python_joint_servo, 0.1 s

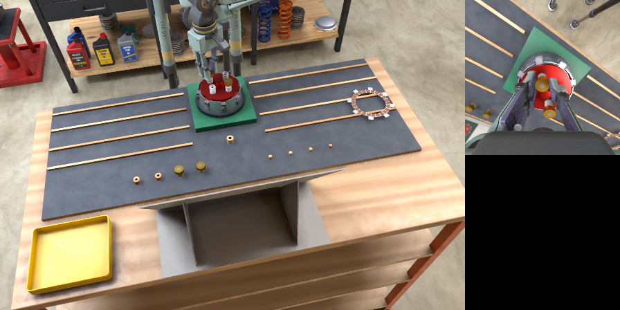R joints -73 114 57 131 51 97 -100, 510 -19 140, 0 0 -100, -54 84 0, 23. Torso joints 563. Base. Camera 1438 -110 926, -60 10 -79, 20 98 -3
arm.servo_j([-1.266, 1.983, 0.997, 2.285, 0.885, 1.687, -1.751])
arm.gripper.move(0.023)
torso.move(0.563)
base.move(0.000, 0.000, 0.000)

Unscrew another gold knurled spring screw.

arm.servo_j([-1.274, 1.996, 1.005, 2.284, 0.881, 1.672, -2.276])
arm.gripper.move(0.012)
torso.move(0.564)
